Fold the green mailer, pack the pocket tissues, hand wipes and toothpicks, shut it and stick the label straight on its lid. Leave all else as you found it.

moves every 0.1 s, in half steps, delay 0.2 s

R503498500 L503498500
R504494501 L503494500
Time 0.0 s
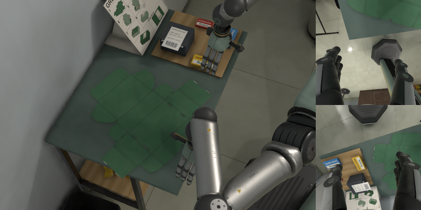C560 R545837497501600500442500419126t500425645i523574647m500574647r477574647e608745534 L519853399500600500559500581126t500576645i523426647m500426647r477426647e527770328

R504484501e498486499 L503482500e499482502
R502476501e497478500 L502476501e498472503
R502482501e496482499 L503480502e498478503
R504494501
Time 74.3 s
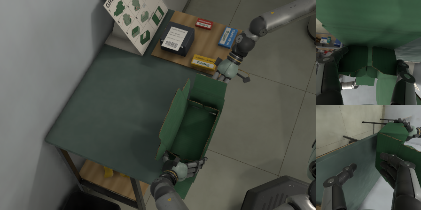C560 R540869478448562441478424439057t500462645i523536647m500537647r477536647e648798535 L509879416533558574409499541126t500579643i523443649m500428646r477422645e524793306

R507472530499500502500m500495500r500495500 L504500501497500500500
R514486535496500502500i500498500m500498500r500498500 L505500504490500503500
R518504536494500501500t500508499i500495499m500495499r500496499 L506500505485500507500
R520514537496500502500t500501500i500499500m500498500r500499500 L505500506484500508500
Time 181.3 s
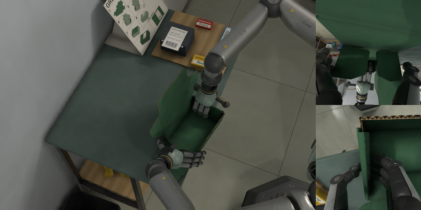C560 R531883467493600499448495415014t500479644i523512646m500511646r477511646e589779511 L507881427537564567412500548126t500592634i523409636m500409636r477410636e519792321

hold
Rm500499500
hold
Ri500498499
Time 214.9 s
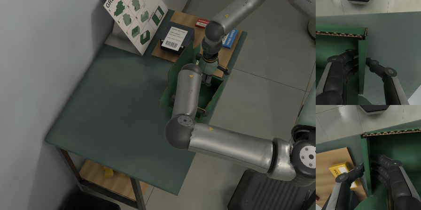C560 R534879502497600501450499414005t500489644i523512646m500512646r477512647e594776536 L507879457489599501450495414005t500500642i523477645m500477645r477477646e509778389

R448498514503490500500 L466498499499490502500t500494498m500506499r500509498
R452498514502490501500
R473504510502494501500 L502504497
R492512504t500511495i500493498m500494498r500492497 L503510500t500493497i500503499m500507498
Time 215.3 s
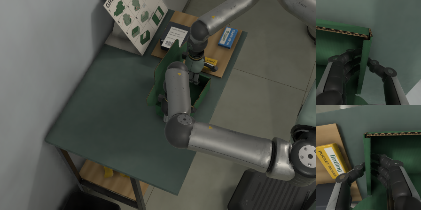C560 R521880505497600501457500410005t500490644i523513646m500513646r477512647e587777529 L496879458490599500459495409005t500500642i523478646m500477646r477476646e509779390

R502510501 L503514500
R502508501500500500500 L503512500
L500508500t500491496i500504499
L500502500
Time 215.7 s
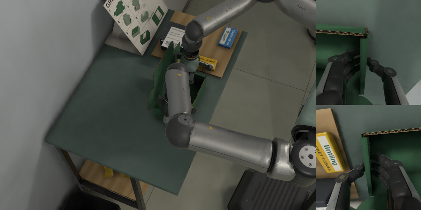C560 R517880506497600502460500408005t500490644i523512646m500512646r477512647e584778527 L496881458489599499459495409005t500501643i523477646m500478646r477478646e509780391

hold
hold
R500500500500500500500
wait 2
R503500500
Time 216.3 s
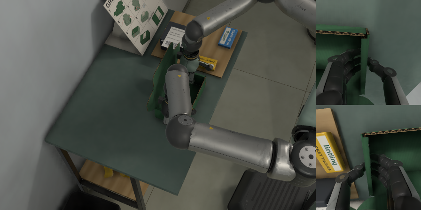C560 R517880506497600501460500408005t500490644i523512646m500512646r477512647e584778527 L496882458489599500459495409005t500501644i523478646m500478646r477478646e509781391

R501498498
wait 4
Rt500506498i500497499m500497499r500496498 Lt500495497i500502499m500503499r500503499
Rt500501500i500500501m500499500r500499500 Lt500500499i500501500m500501500r500501500
Rt500499500i500501500m500501500r500501500 Lt500501500i500499500m500499500r500499500
Rm500501500 Lt500501500
Rt500499500i500501500m500501500r500501500 Lt500501500i500498500m500499500r500499500
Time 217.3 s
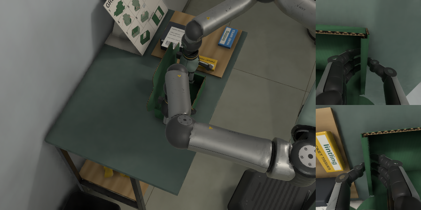C560 R517880506497600501460500408007t500488645i523513647m500513646r477513647e584778527 L496882458489599499459495409007t500502644i523477646m500477646r477478646e509781391

R503500500i500502500m500502500r500501500 Lt500501500m500498500r500498500
Rt500495500i500505500m500505500r500505500 Lt500505500i500495500m500495500r500495500
Rt500489500i500508500m500509500r500508500 Lt500515500i500491500m500491500r500491500
Rt500489500i500507500 Lt500520501i500489501m500489501r500489501
Rt500492500 Lt500521501
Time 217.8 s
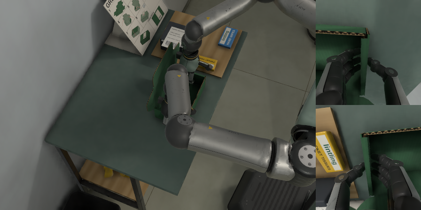C560 R517880506497600501460500408011t500487645i523515647m500515646r477515647e584778527 L496882458489599499459495409011t500504644i523475646m500475646r477475646e509781391

Rm500501501 Li500496500m500496500r500496500
Li500500499m500500499
R506486499502500501500 L506480502502500497500i500502500m500502500r500502500
R512462497502500504500 L510450507504498491500i500502500m500502500e502466494
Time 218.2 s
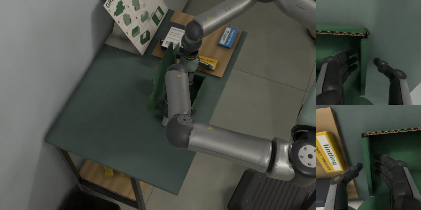C560 R517880506497600501460500408028t500477645i523521647m500522646r477522647e584778527 L496882458489599499459495409041t500524645i523465647m500465647r477465647e509781391

R520436493502500504500 L515422506506498492500i500503500m500503500r500503500e506440489
R529416491502500507500 L523404502506500499500i500503500m500503500r500503500e509426484
R531426495501508506500t500497500i500503500m500503500r500503500 L523414489505508504500i500503500m500503500r500503500e511430478
R525458506500524503500t500494500i500507500m500507500r500507500e517476510 L515444476502522504500i500503500m500503500r500503500e507452470
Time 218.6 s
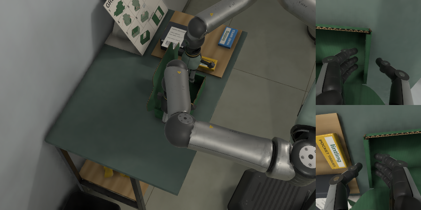C560 R519873506495600502460500408028t500476645i523522647m500522647r477522647e588773529 L498873459493600502460499408043t500528645i523467646m500467646r477467647e509773389

R519484514498534499500t500491500i500510500m500510499r500510499e509482502 L507468468502532501500i500503500m500503500r500503500
R515488516497536498500t500489500i500511500m500511499r500511499e508486503 L502474467503534502500i500503500m500503500r500503500
R518488516497536498500t500488500i500512500m500512500r500512500e510494507 L503474465503534502500i500503500m500503500r500503500
R521488515498536499500t500487500i500512500m500512500r500512500 L507470468503534502500i500503500m500503500r500503500
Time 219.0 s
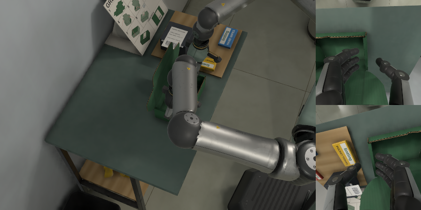C560 R524862507492600504447499415038t500472645i523527647m500527647r477527647e594766533 L501859455491599506447500415039t500528645i523470646m500470646r477470647e511762381

R523488517498536499500t500487500i500512500m500512500r500512500 L507470468503534502500
R520488517498536499500t500487500i500512500m500512500r500512500e511490506 L507470468503534502500
R518492516498536499500t500487500i500512500m500512500r500512500e509484502 L505472466503534502500
R515494516498536499500t500487500i500512500m500512500r500512500e509492504 L505472466502534501500
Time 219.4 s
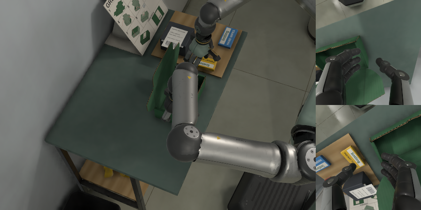C560 R528860511495600504426499433065t500458645i523541647m500541647r477541647e597765536 L502853448491599511427501432036t500528645i523473646m500474646r477473646e511758370

R513496519498536499500t500487500i500512500m500512500r500512500 L503470470502534501500
R510498520497536500500t500487500i500512500m500512500r500512500 L498468476503534502500
R510502520497536500500t500488500i500511500m500511500r500511500e505506506 L494468481503534502500
R510504520498538499500t500490499i500508499e503496500 L489466484502534501500
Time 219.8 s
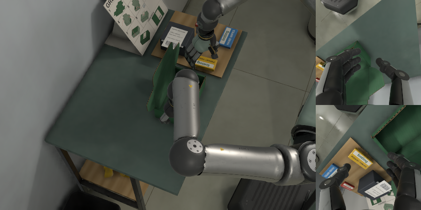C560 R531859515497600504410499456093t500444645i523555647m500555647r477555647e599763537 L502847441493599515412501453036t500528645i523474646m500474646r477474646e513755359

R509500519498536499500i500504499e501494498 L488466486503534500500
R509500519498536499500t500497499e503502502 L485464487504534501500
R509500519497536500500t500499500e505508506 L490472490502526501500
R510502520497536500500 L498486496500512500500
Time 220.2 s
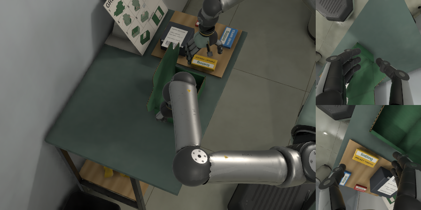C560 R533860519498600503402499482115t500433645i523566647m500566647r477566647e601763538 L500840438496598519403500477036t500528645i523474646m500474646r477474646e515753351

R510500520498536499500 L502494501500504500500
R510502520498536499500
R510502520498536499500
R510502520498536499500e502506504
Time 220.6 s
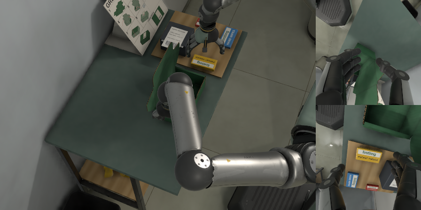C560 R534860523499600501400499510117t500432645i523566647m500566647r477566647e603764540 L498836437498598521401500489036t500528645i523474646m500474646r477474646e516752349

R508500513497528500500e502498501
Re498498499
hold
hold
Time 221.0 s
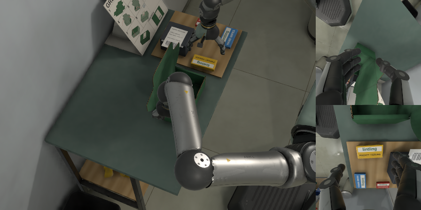C560 R535860527500600500406500534117t500432645i523566647m500566647r477566647e605765542 L498836437498598521401500489036t500528645i523474646m500474646r477474646e516752349

R498526499502502501500t500502500i500499500
R497554498502504501500t500505501i500497501m500499500r500499500
R495568496500504500500t500501500i500499500
R495564496
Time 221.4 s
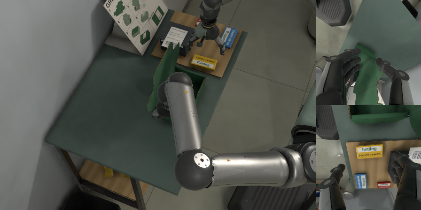C560 R535862527500600500407500536117t500432645i523566647m500566647r477566647e605766542 L498836437498598521401500489036t500528645i523474646m500474646r477474646e516752349

R498556496500502500500e480530493
R501548498e485524494
R503544500
R503542500
